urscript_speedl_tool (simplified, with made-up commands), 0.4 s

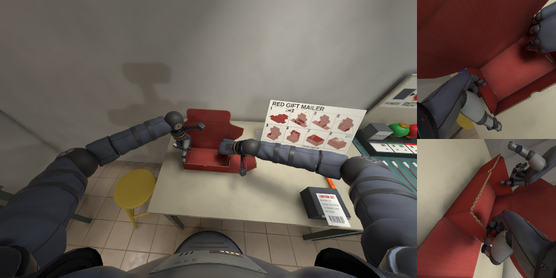R 99 626 432, 17 86 47, -97 6 24, 0, tips 15 36 106, 20 50 106, 6 46 60, -10 43 56, -22 42 51. L -108 579 384, -1 87 -50, -8 -49 -87, 67, tips 15 13 123, 16 -94 126, 6 -44 74, -10 -40 66, -21 -39 60. Base. Head 0 50. Camera 1442, 0 77 64, 100 0 0

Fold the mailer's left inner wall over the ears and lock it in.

right: speedl(in_tool([0.000, 0.000, 0.000, 0.00, 0.00, 0.00]), a=5)
right: rq_move(255)
right: set_thumb([0.000, 0.000, 0.000])
right: set_index([0.000, 0.000, 0.000])
right: set_middle([0.000, 0.000, 0.000])
right: set_ring([0.000, 0.000, 0.000])
right: set_little([0.000, 0.000, 0.000])
left: speedl(in_tool([-0.008, -0.011, 0.034, -0.02, -0.33, 0.00]), a=5)
left: rq_move(78)
left: set_thumb([0.000, 0.000, 0.000])
left: set_index([0.000, 0.000, 0.000])
left: set_middle([0.000, 0.000, 0.000])
left: set_ring([0.000, 0.000, 0.000])
left: set_little([0.000, 0.000, 0.000])
set_base([0.000, 0.000, 0.000])
set_head([0.00, 0.00])
